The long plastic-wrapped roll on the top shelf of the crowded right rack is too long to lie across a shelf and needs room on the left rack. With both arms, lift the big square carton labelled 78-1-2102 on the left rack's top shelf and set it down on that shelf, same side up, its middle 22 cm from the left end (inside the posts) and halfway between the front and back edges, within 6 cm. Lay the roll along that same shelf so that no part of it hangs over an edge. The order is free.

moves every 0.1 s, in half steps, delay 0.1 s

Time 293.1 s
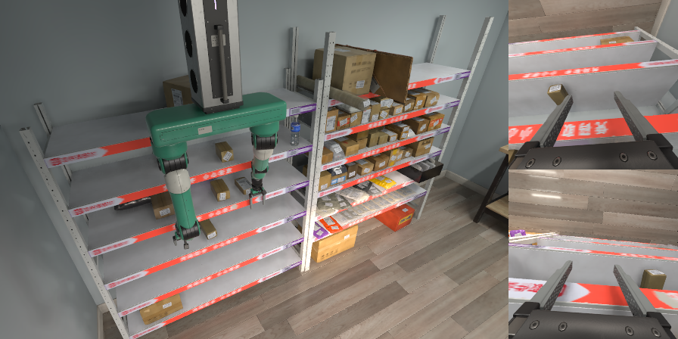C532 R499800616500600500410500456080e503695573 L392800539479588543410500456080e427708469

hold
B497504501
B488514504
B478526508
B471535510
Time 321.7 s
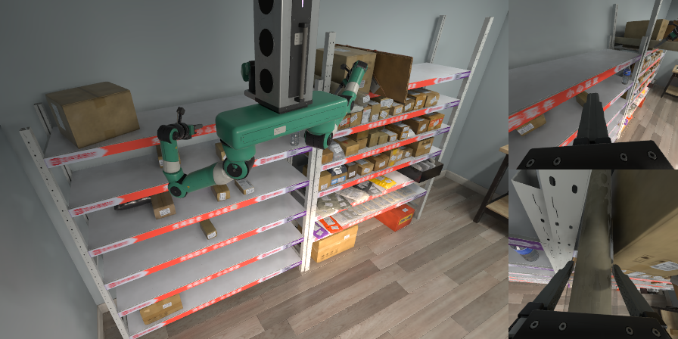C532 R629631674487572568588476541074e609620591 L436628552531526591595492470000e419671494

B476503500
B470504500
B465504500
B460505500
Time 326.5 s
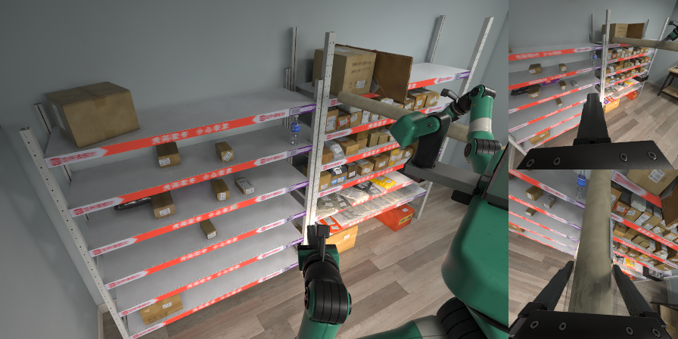C532 R688631551470572563574476563074e693620462 L535628383506526596600492496000e532671321

B518437561
B520435563
B521433566
B521431568
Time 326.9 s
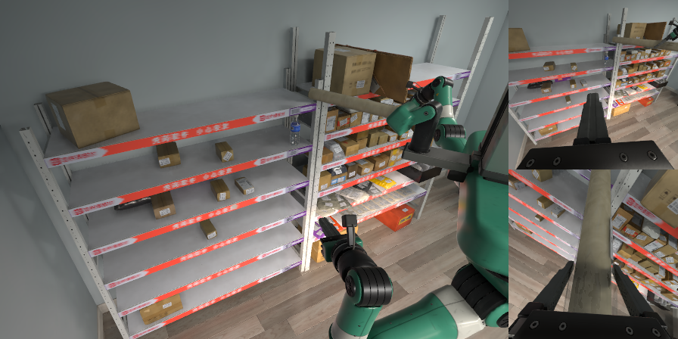C532 R664631584459572556561476575074e685621496 L543628390488526596599492514000e551671328

B521429570
B522428570
R500494502 B522427571
B522427572
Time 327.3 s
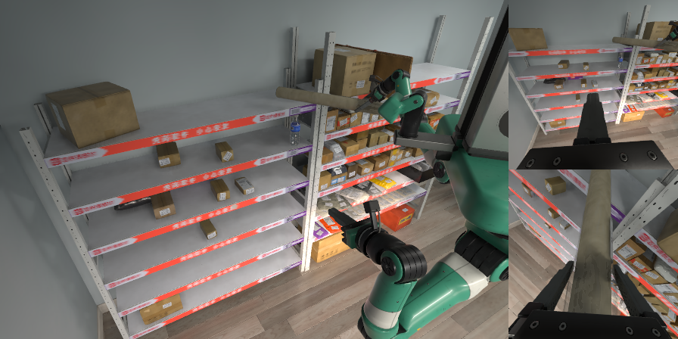C532 R629631614448572547545476586074e668621532 L551628400469526591594492534000e571671341

B522427572
B523427571
B522428570
B522429569
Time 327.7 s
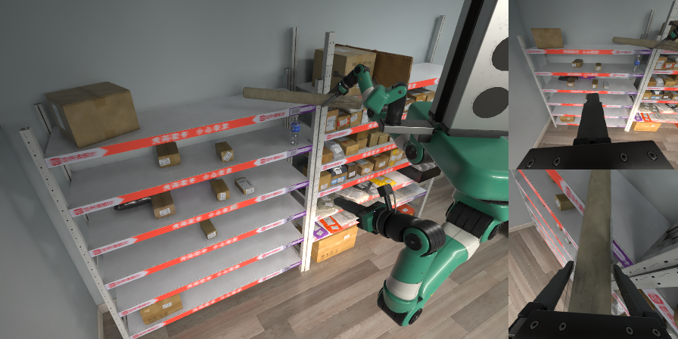C532 R588631637440572535526476594074e643621565 L557628411450526583584492553000e589671357

R500494502502500502500 B521431568
B520433566
B519435563
B518438560
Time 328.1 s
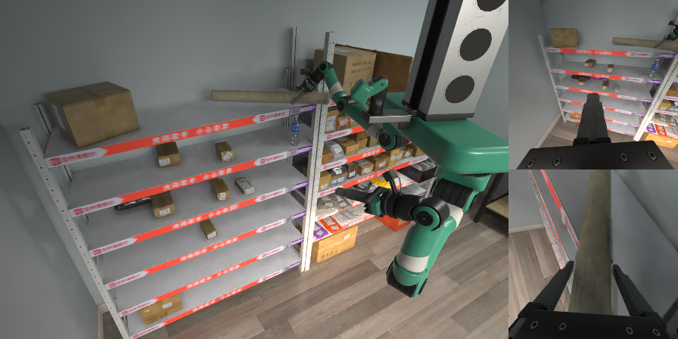C532 R546631650435572523506476597074e614620591 L560628422435526571572492569000e602671377

B517441558
B516445555
R498496500502500504500 B515448551
B513452546
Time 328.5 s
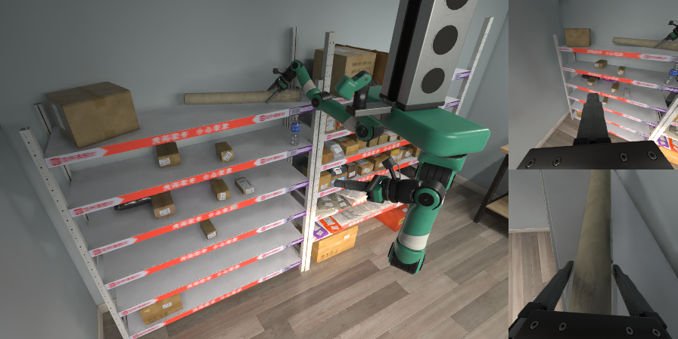C532 R509631655432572511490475596074e585620608 L561628432424526560560492580000e610671395

R500496502500500504500 B512456542
R500496502 B511461538
B509466533
R500494500498500504500 B507471528
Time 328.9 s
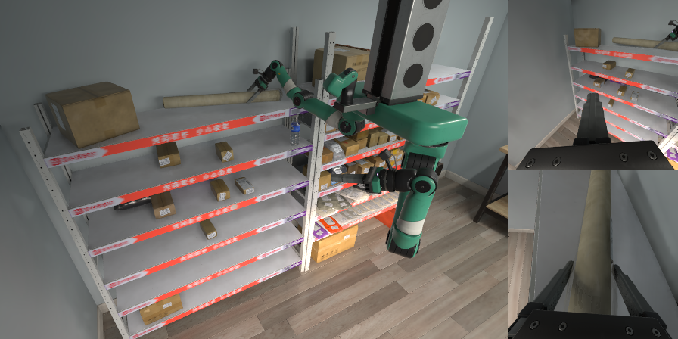C532 R482631654431572503479475594074e562621617 L560628440417526550550492586000e614671409

B506476523
B505481518
R498496502498500504500 B503487513
R498496502 B502492508
